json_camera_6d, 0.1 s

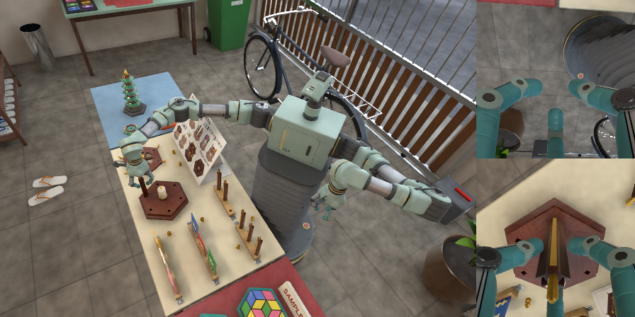R -437 107 1299, -7 65 75, 54 -61 58, 31, tips 0 -24 147, 21 12 147, -21 11 146. L 329 202 1097, -7 65 76, -88 -40 26, 33, tips 0 24 147, 21 -12 147, -21 -12 147. Base. Camera 1241, 7 -65 -76
{"right": {"position": [-0.437, 0.107, 1.299], "rotation": [-0.842, -0.444, 0.307, 0.536, -0.614, 0.580], "gripper": 0.031, "thumb": [0.000, -0.024, 0.147], "index": [0.021, 0.012, 0.147], "middle": [-0.021, 0.011, 0.146]}, "left": {"position": [0.329, 0.202, 1.097], "rotation": [-0.471, 0.646, -0.600, -0.879, -0.398, 0.262], "gripper": 0.033, "thumb": [0.000, 0.024, 0.147], "index": [0.021, -0.012, 0.147], "middle": [-0.021, -0.012, 0.147]}, "base": [0.000, 0.000, 0.000]}

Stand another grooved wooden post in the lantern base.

{"right": {"position": [-0.430, 0.078, 1.263], "rotation": [-0.851, -0.433, 0.298, 0.521, -0.622, 0.584], "gripper": 0.031, "thumb": [0.000, -0.023, 0.147], "index": [0.021, 0.012, 0.147], "middle": [-0.022, 0.012, 0.146]}, "left": {"position": [0.329, 0.202, 1.097], "rotation": [-0.471, 0.647, -0.600, -0.879, -0.399, 0.261], "gripper": 0.032, "thumb": [0.000, 0.024, 0.147], "index": [0.021, -0.012, 0.147], "middle": [-0.021, -0.012, 0.147]}, "base": [0.000, 0.000, 0.000]}
